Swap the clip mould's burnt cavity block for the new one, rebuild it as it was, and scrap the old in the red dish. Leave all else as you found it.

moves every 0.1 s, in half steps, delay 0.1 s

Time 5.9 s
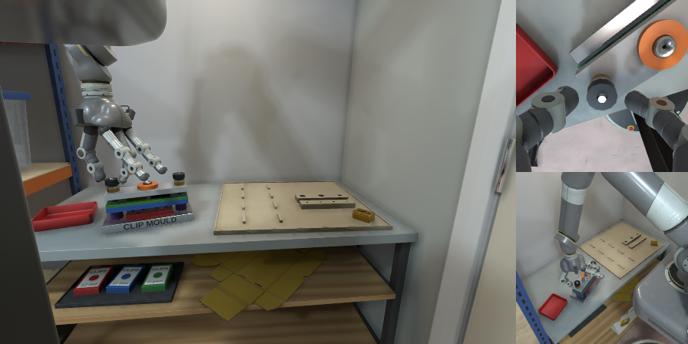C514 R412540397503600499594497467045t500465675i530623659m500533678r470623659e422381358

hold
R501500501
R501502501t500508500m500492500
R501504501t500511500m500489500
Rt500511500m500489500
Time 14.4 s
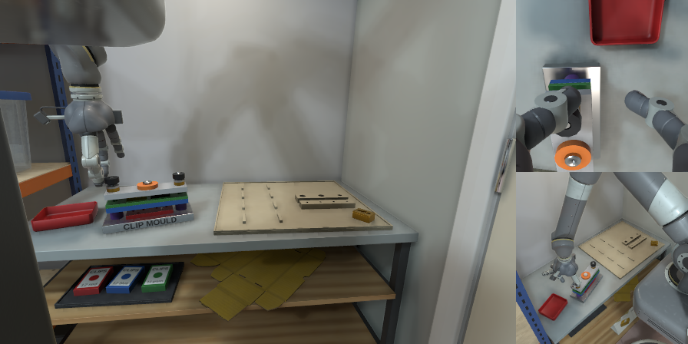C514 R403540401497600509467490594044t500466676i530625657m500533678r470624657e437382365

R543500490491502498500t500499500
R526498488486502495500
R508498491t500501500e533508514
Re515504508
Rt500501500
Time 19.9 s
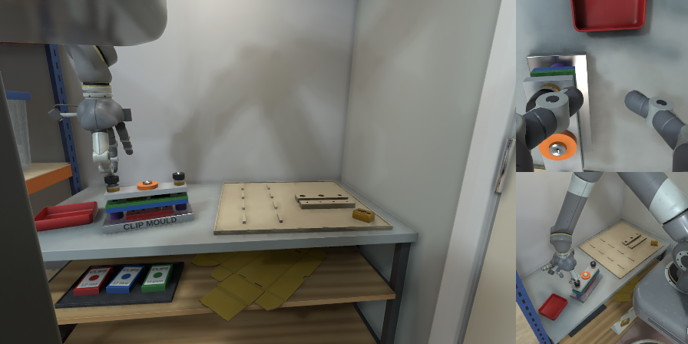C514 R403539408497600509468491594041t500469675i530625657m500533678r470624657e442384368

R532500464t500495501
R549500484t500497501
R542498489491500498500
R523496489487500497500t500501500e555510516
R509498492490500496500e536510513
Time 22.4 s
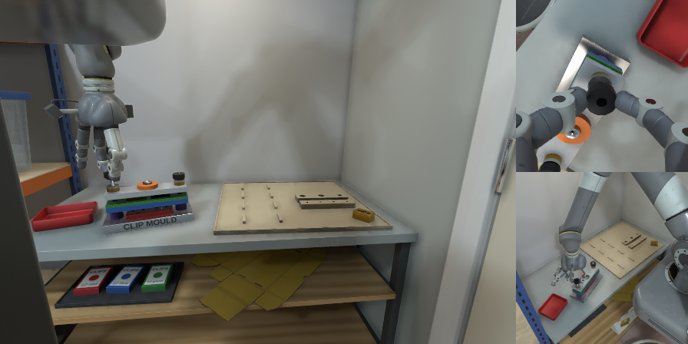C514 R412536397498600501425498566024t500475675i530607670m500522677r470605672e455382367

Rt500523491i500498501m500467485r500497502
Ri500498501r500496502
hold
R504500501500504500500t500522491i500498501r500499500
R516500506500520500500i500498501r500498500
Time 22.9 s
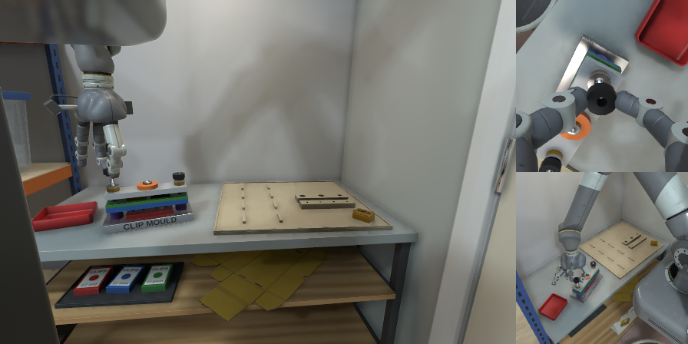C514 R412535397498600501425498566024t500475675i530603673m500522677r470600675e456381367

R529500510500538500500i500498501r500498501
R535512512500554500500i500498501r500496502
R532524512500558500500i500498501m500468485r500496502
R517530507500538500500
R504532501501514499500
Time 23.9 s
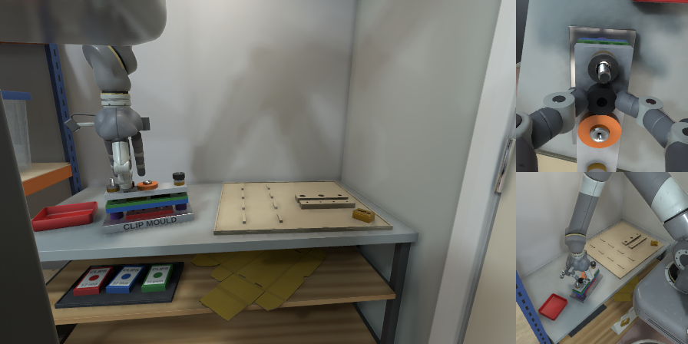C514 R419544400499600502462497592024t500475675i530600675m500522677r470595677e451385369

R500500500t500517494i500499500m500475490
R500502500t500506498m500491497
Rt500499500i500501500m500501500
Rt500498500i500501500m500502500
Rt500496500m500502500
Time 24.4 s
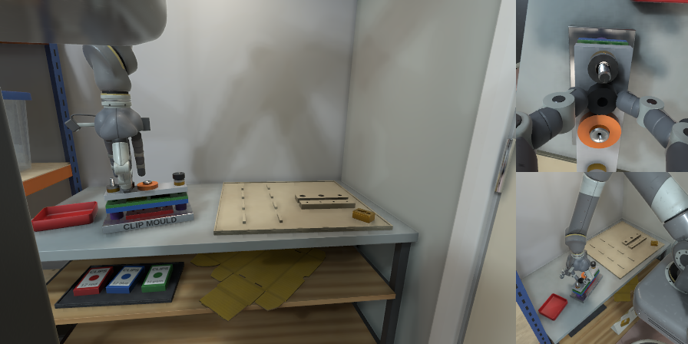C514 R419544400499600503462497592026t500475675i530599675m500524677r470595677e451385369

R500498500500502500500t500495500m500502499
R500484500500510500500t500490501i500512493m500507500r500515492
R500466500500520500500t500492501i500514491r500522487e513478485
R503458500500542500500i500513492m500506501r500523486
R507460501500562500500t500498500i500513489r500515489
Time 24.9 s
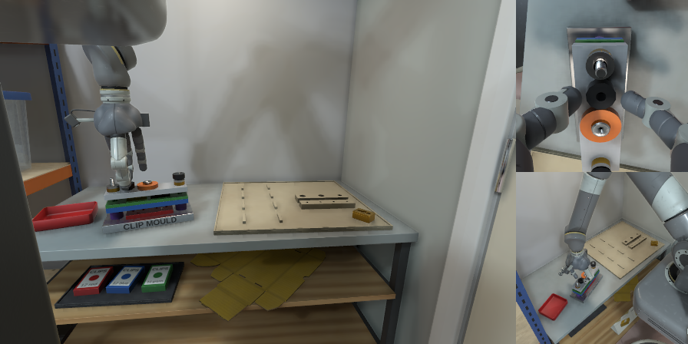C514 R419540400499600503469497595041t500467676i530610669m500530677r470606671e452383368

R522472509500574500500i500514489r500510492
R536486516500580500500
R547494520499582501500i500507494
R551498521499584501500i500505496r500502498
R551500521500584500500
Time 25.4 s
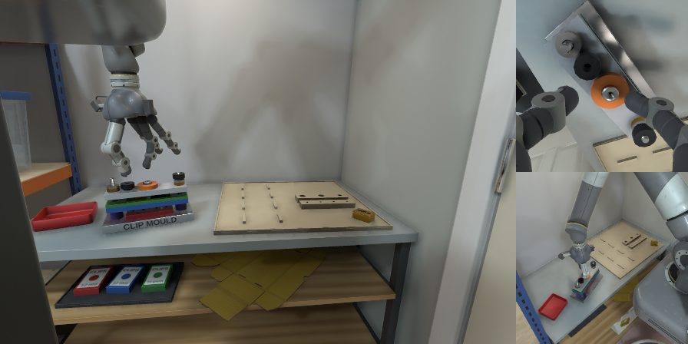C514 R427534403501600503539497592045t500465676i530621660m500533678r470623658e451377363

R549500520500584500500
R549500520500584500500e506504502
R551500521499584499500e504504504
R551502521499584499500e500506506
R544508520501582499500e498510509
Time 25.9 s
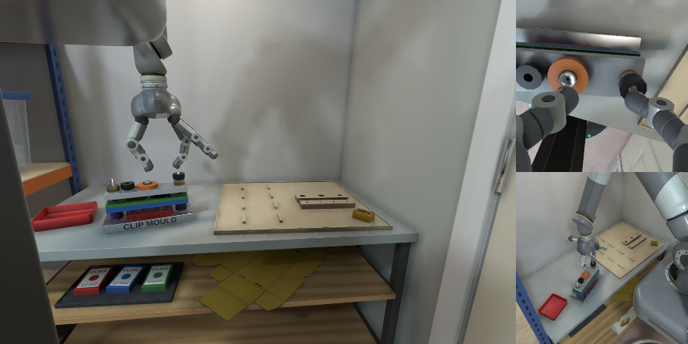C514 R441534408502600500594498533045t500465676i530625657m500533678r470624657e453377363

R532520512501572499500e491516513
R516526506500560500500
R506528502500544500500
R501524501501530499500
R500514500501514499500
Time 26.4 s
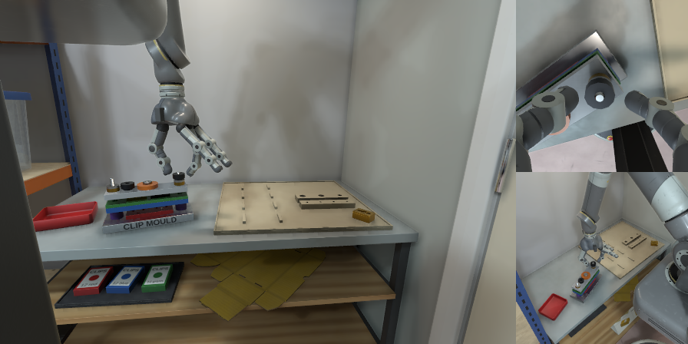C514 R448539412502600499595498470045t500465676i530625657m500533678r470625657e451382367

hold
R500500500
hold
R499500499500500500500t500504500m500496500
R499500499t500512500m500488500
R499502499
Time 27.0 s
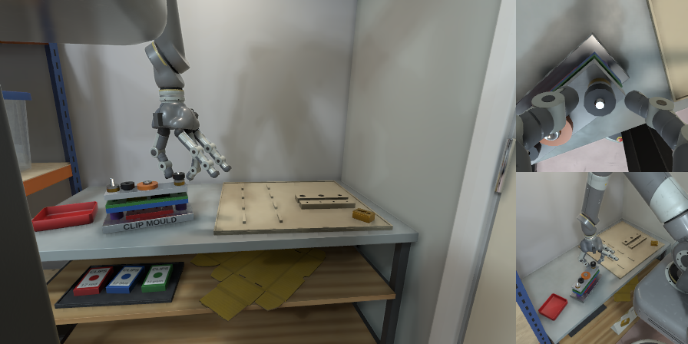C514 R448541412503600499593497463044t500465676i530625657m500533678r470625657e449383368

Rt500503499i500499501m500495499r500499501
R500500500t500511496i500496503m500484494r500495504
Rt500521491i500493506m500469485r500493506
Rt500528488i500493506m500460479r500492506
Ri500492506m500462480r500492506
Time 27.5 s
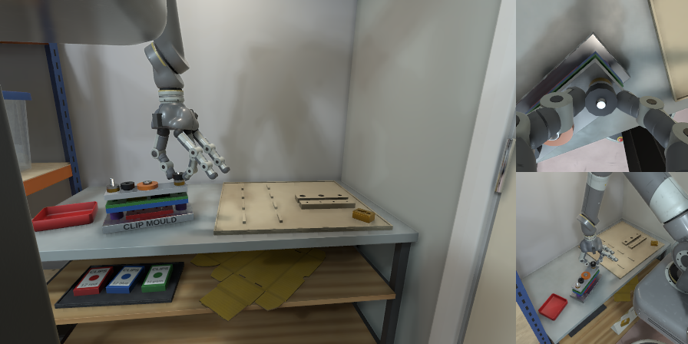C514 R448541411503600499593497463026t500473675i530621660m500523677r470621660e449384368

R500498500500494500500t500528488i500492506m500461480r500492506
R500498500500462500500i500492506r500492505
R500498500500428500500t500527489i500492505r500492505
R500498500500412500500i500492505r500492505
R501498501500410500500i500494504r500492505
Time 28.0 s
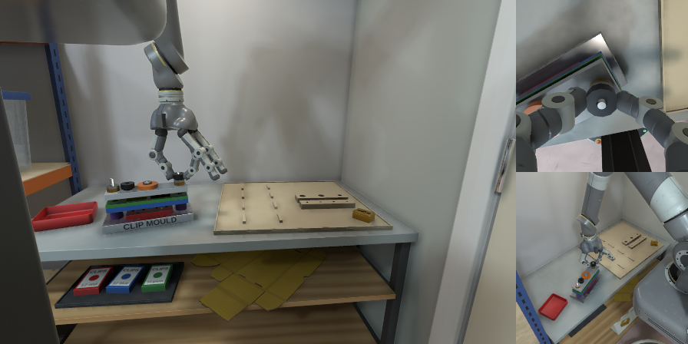C514 R448541412503600500600497492024t500475675i530610669m500522677r470609669e451384368

R501498501500410500500i500493504r500492505e545500500
R501498501500410500500i500495503r500491504
R501498501499410501500i500498501
R501498501499410501500i500498501r500495502
R501498501501412501500
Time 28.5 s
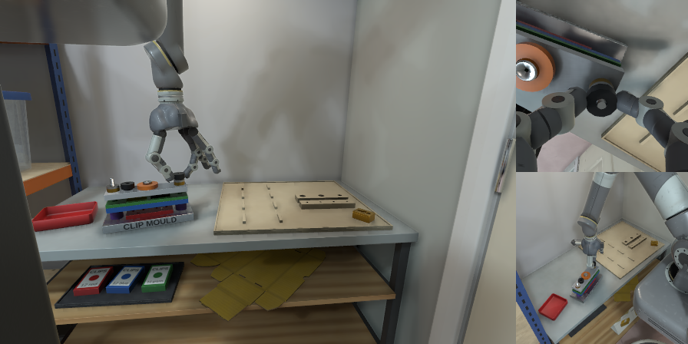C514 R448541412502600502570497572024t500475675i530601674m500522677r470596675e462384369

R501498501501412501500
R500498503500412500500
R500498503500418500500
R500498503500450500500
R500498503500484500500
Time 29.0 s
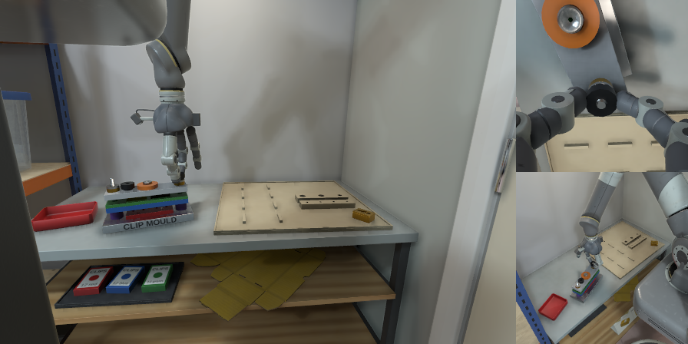C514 R448541412500600503492497600024t500474675i530600675m500522677r470594676e472386368

hold
hold
Rt500514495m500479492
R500500503t500499500m500499500
Rt500499500m500501500
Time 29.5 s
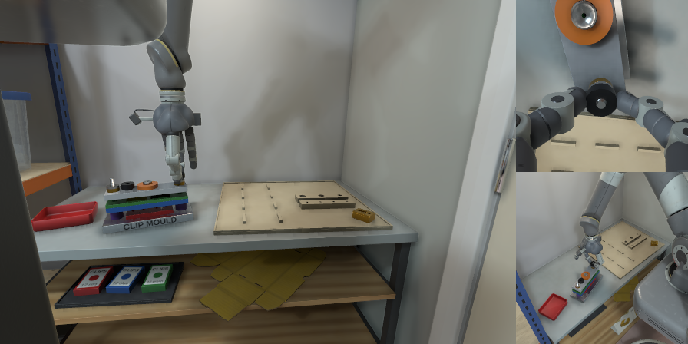C514 R448541412500600503484497599025t500474675i530600675m500522677r470594676e473386368

Rt500498500m500503500
Rt500498500m500503500
Rt500494500i500507496m500508500r500509496
R495500512507500501500t500493500i500514491m500508501r500519490
R494498522514500502500t500493500i500515490r500520489
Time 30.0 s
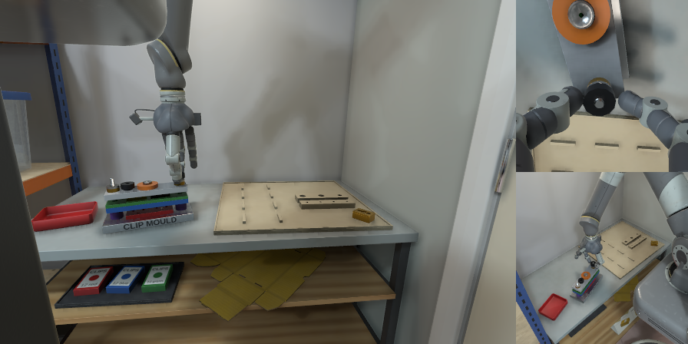C514 R448541412499600503485497599037t500468675i530603673m500528677r470599674e473386368

R516496530i500514490r500516489
R538498542504500501500i500513490m500502500r500511491
R536502556t500504500r500505496
R509502559t500507500i500506495m500501500e523528513
R473500540t500507500e498520514
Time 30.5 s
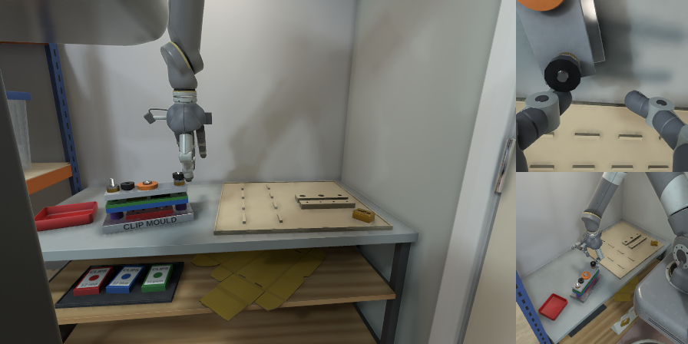C514 R453541423498600509485491598051t500459676i530623659m500533678r470617664e476388369

R449498516r500505496
R441498488r500505495
R442502462r500504496
R464502444t500495501r500504496
R492502440t500493501
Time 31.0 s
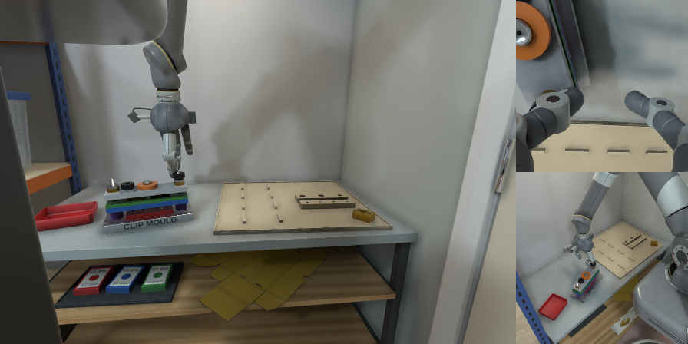C514 R440541423498600509485490598040t500470675i530624657m500533678r470621661e470389371

R528500456t500493501
R550500480
R560500510t500499500
R560500537
R539500556t500506499
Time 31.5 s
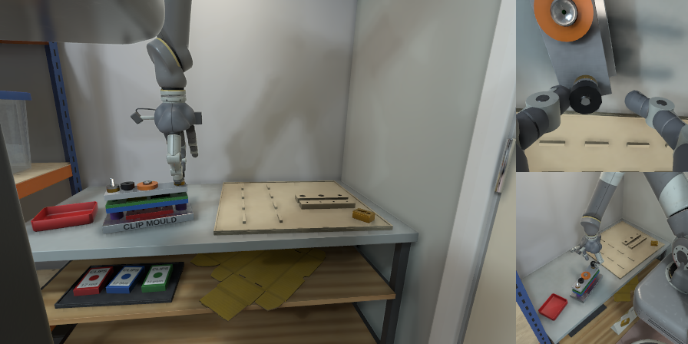C514 R450540416499600509485491598053t500458677i530624657m500533678r470621660e472385368

R507500559t500508499
R473500540t500508499
R450498517t500504499e477510511
R441498488t500501500
R444500464
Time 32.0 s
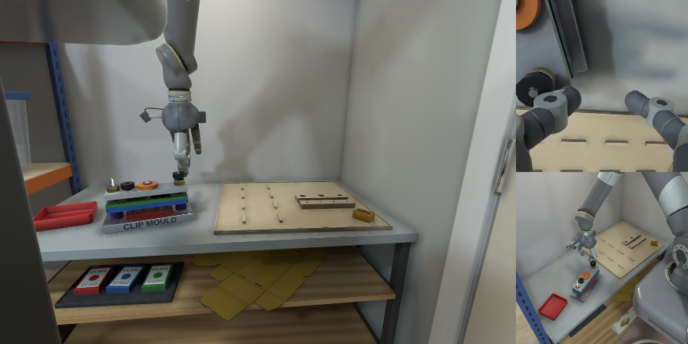C514 R446540427498600509485491598042t500468675i530624657m500533678r470621660e475390371

R463502446t500494501
R493502441t500493502
R529500459t500493501
R550500480t500498500
R561500509t500499500
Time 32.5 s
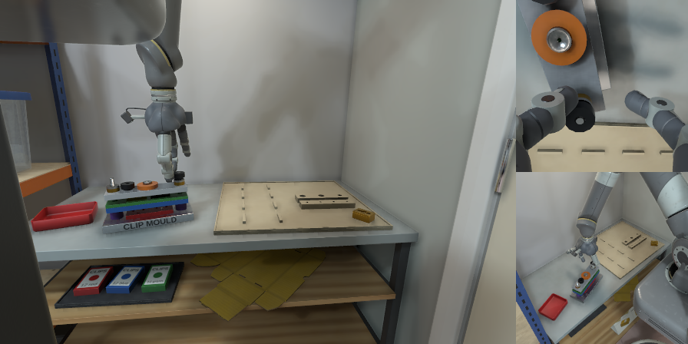C514 R443540415498600510485490598047t500463676i530624657m500533678r470621660e468385368

R560500537t500502500
R539500556
R507500559t500508499
R473500543t500507499
R452498519
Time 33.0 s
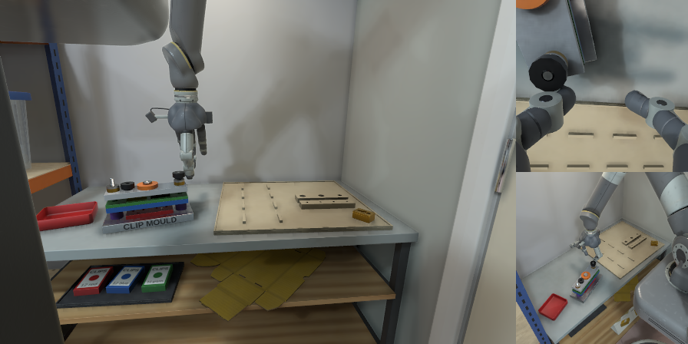C514 R452540426498600509485491598047t500463676i530624657m500533678r470621660e477389369

R443500489t500501500e463498505
R442502462e459486498
R464502444t500495501
R493500441t500493501
R529500459t500493501
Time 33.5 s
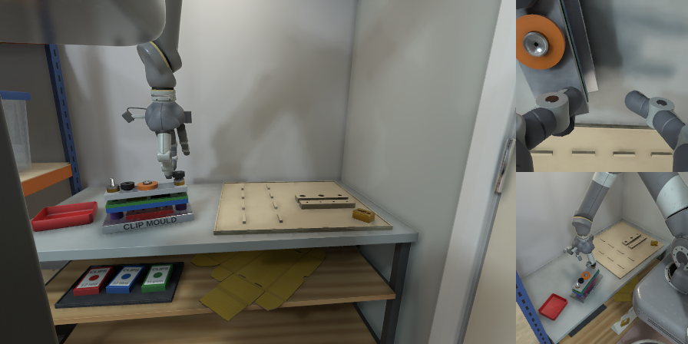C514 R440540419499600509485491598043t500468675i530624657m500533678r470621660e469387370

R551500481t500497500
R561500509t500499500
R559500536t500502500
R538500557t500506500
R508500560t500508500
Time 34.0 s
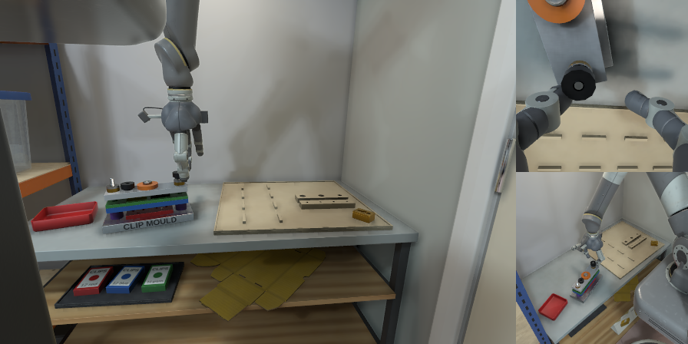C514 R452540419498600509485491598051t500459676i530624657m500533678r470621660e475386367

R471500541
R452500519
R443500489t500500499
R442500462t500498500e460486500
R464502444t500494500
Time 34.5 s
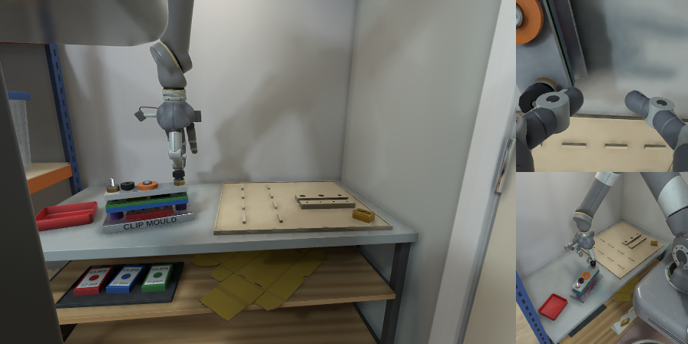C514 R443540425498600509485490598040t500470675i530624657m500533678r470621660e473389370

R493502441t500493501
R529498459t500495501
R547500474
R540500482491500498500
R525498484486500498500
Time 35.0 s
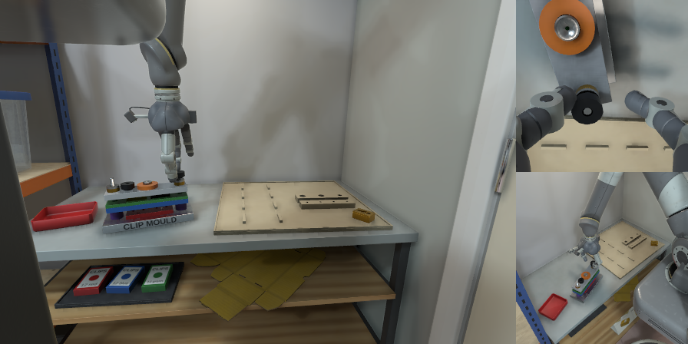C514 R446540414499600509485491598048t500463676i530624657m500533678r470621660e470384367

R506498490489500501500t500501500
R501498496496500499500
Rt500502500
R500500500t500501500
R500500503501500501500
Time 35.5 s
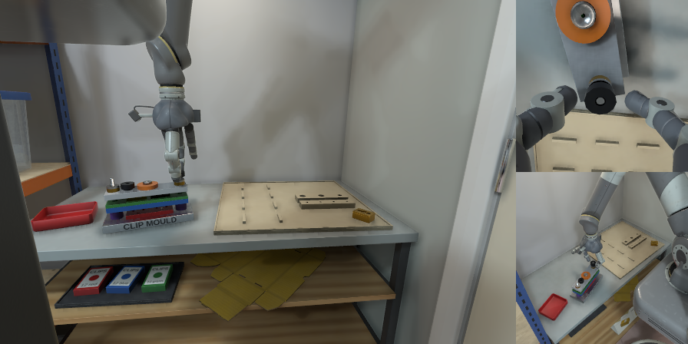C514 R448539412500600503485497599046t500464676i530624657m500533678r470621660e474385367

R495502512507500501500
R497502521513500501500
R516500530510500501500
R538500542
R536502556t500506499
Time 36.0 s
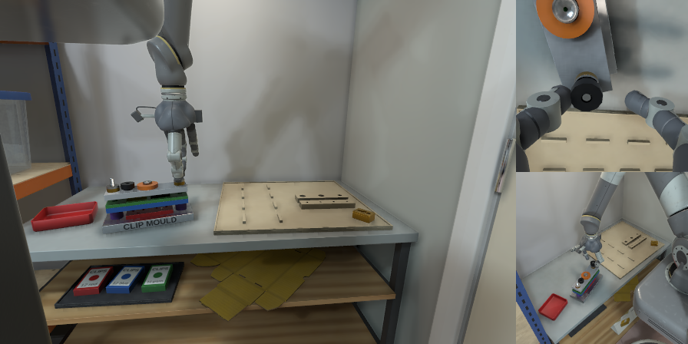C514 R450539416499600509485491599052t500458677i530624657m500533678r470621660e473385367

R509502559t500508499
R471500541t500508498
R450498517t500503499
R441498488501500501500t500499500e466498505
R444500464e464486498
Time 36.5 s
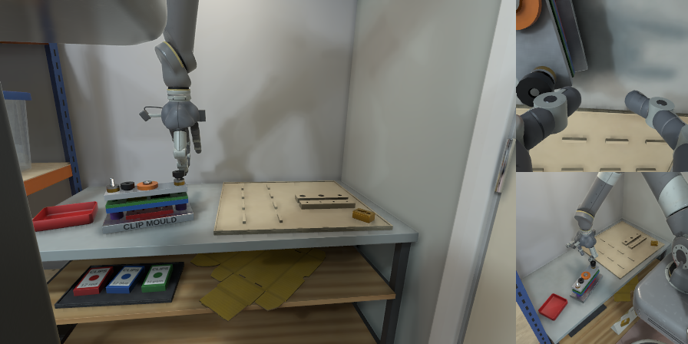C514 R446539427499600509485491598042t500468675i530624657m500533678r470621660e475390370

R465502445
R493502441t500493502
R527500457
R547500474
R538500481491500498500t500499500
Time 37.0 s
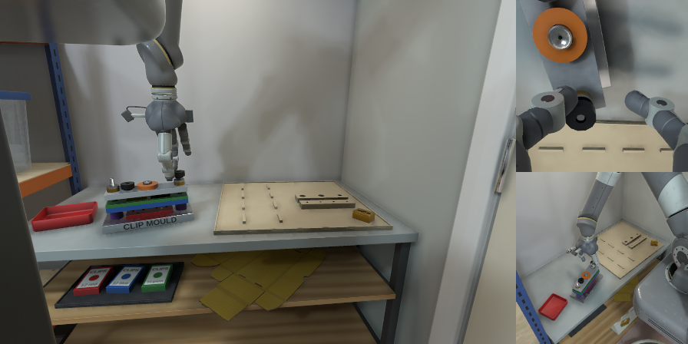C514 R443539415498600510485490598048t500462676i530624657m500533678r470621660e469384368

R522498484486500498500t500502499
R506500490490500499500
R501500496496500499500t500502500
Rt500501500
hold
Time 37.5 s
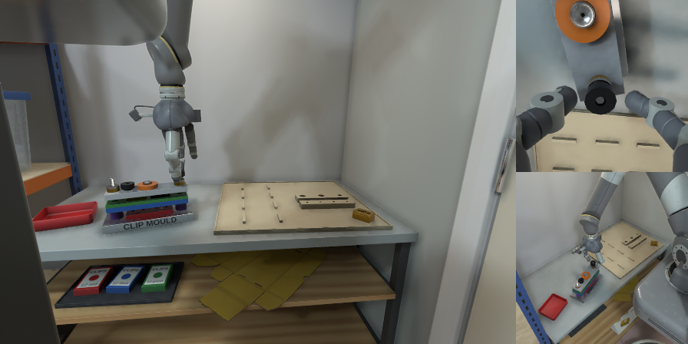C514 R448539412500600503485497599046t500464676i530624657m500533678r470621660e475385367

Rt500504500m500496500r500504497
Rt500512500m500489500
Rt500507499i500498501m500490498r500502498
Rt500502500i500501499m500498500r500501498
Rt500501500i500501499m500499500r500501499
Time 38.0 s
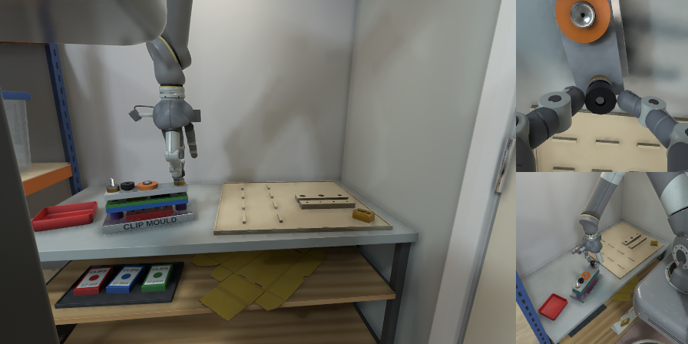C514 R448539412500600502485498599030t500471676i530623658m500524677r470624658e475385367

Rt500512497i500498502m500483495r500497502
Rt500523492i500493506m500467486r500494505
Rt500529488i500493506m500460480r500493506
Ri500492506r500492506
Rt500528488i500492506m500461480r500492506
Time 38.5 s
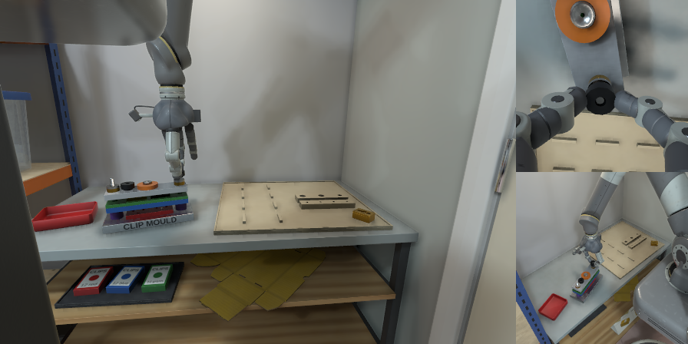C514 R448539412500600502485498599024t500474675i530618662m500521677r470618662e475385367

R500498500500494500500t500527489i500492506m500462481r500492506
R500498500500468500500i500492505r500492505
R500500500500440500500t500526489i500492505m500463481r500492505
R500500500500428500500i500492505m500463482r500492505e538514499
R500498500500432500500t500525490i500492505m500464483r500492505
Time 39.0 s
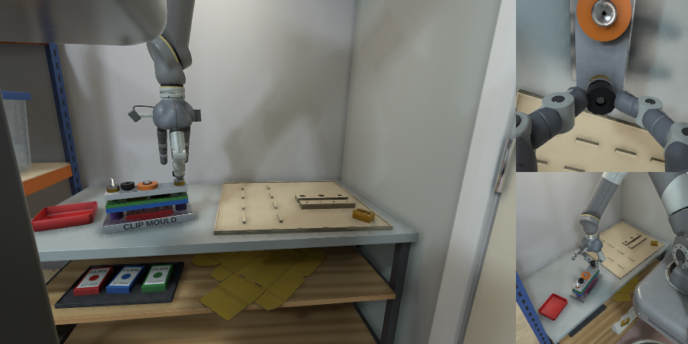C514 R448539412499600502455498589024t500474675i530606670m500521677r470606670e477386367

R500490500500458500500i500493504r500492504
R499482501r500494503
R500480500t500524490r500495502
R500482500i500498501m500465483r500496502
R500488500
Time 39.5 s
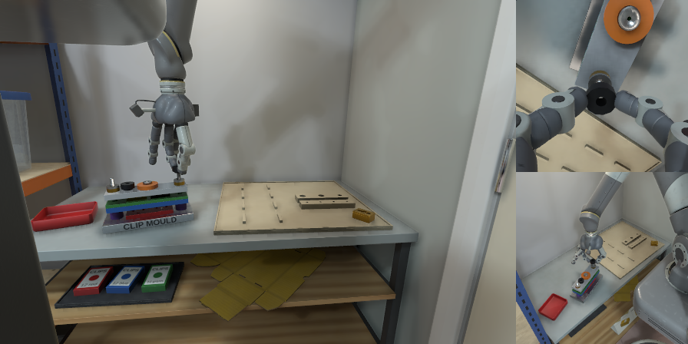C514 R448536412499600502434498575024t500475675i530599675m500522677r470597675e483386365

hold
hold
hold
R484500494500514500500
R469502486500530500500
R464512484500540500500
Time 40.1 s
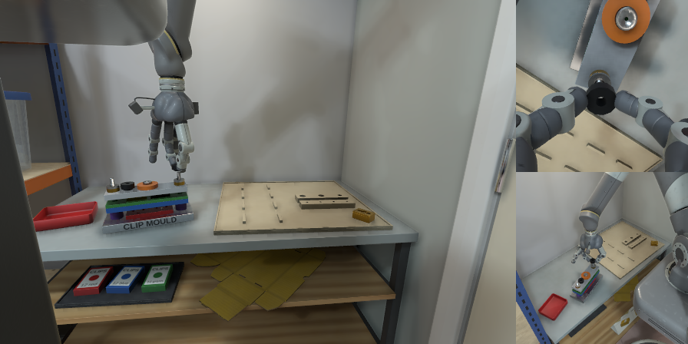C514 R447535411499600502437498578024t500475675i530598676m500522677r470594677e482384365

R468524485500542500500
R481530491500526500500
R494530498500510500500
R500526500
R501520499
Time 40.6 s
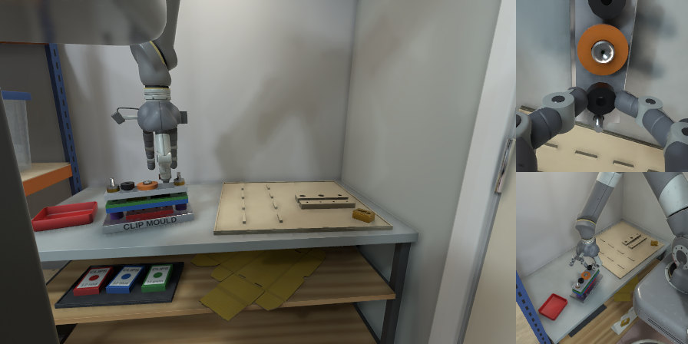C514 R440541409499600502461498592024t500475675i530598676m500522677r470594677e472386369

R500510497
hold
hold
hold
R500500500t500519493i500499500m500473488
Rt500510499i500498500m500478493
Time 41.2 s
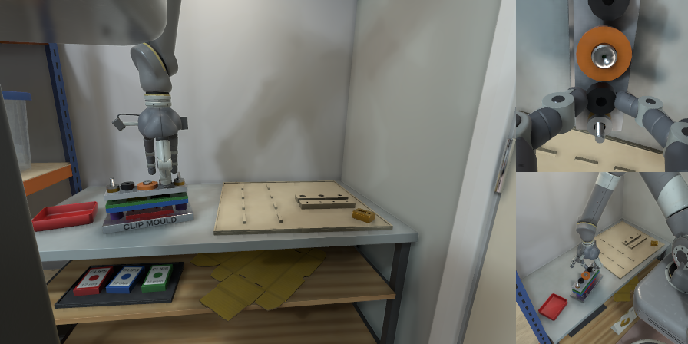C514 R440544408499600502461498592024t500475675i530598676m500522677r470594677e471388370

Rt500484508i500497501m500510506r500498501
Rt500453507i500495502m500546507r500497501
Rt500442501i500495502m500558503r500497501
Rt500448495m500552500
Rt500468493m500525496
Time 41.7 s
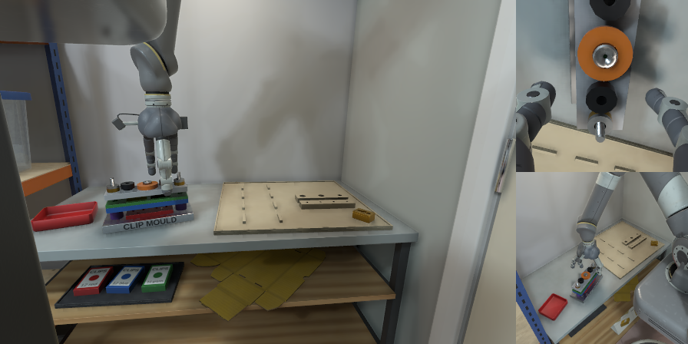C514 R440544408499600502461498592112t500431683i530592677m500566684r470591678e471388370

Rt500484494m500518494
Rt500492497m500513496
Rt500501498i500495500m500504497r500495500
R494502500t500510499i500487500m500490499r500487500
R490506496i500488500m500489499r500488500
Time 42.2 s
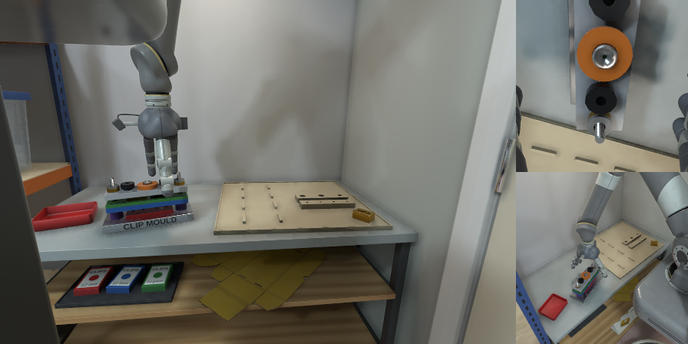C514 R440544408499600502461498592153t500410677i530587678m500587679r470588678e471388370

R487508494t500509499i500489500m500490500r500488500
R487506494t500508499i500488500m500489500r500488500
R487506494t500507500i500488500m500488500r500488500
R487506494t500507500i500488500m500489500r500488500
R487506494t500507500i500488500m500489500r500488500
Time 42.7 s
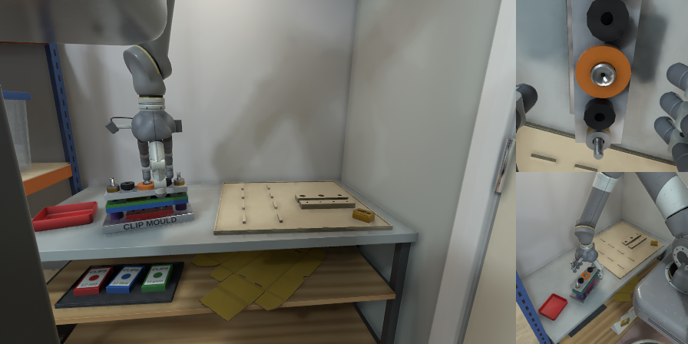C514 R436546407499600502461498592120t500425676i530567678m500567678r470568678e467389371

R486506495t500508499i500488500m500488500r500488500
R487508494t500508499i500488500m500489500r500488500
R488508495t500509500i500488500m500489500r500488500
R488506495t500510500i500495500m500495500r500495500
R488506495t500511500i500495500m500495500r500495500
